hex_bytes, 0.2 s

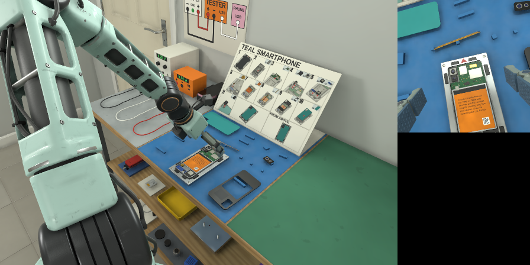R 23 571 703, 36 85 38, 71 1 -70, 122. Base. Camera 647, 0 60 80, 100 0 0

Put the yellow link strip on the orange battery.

86C80281D81477C7FA1E2800800800
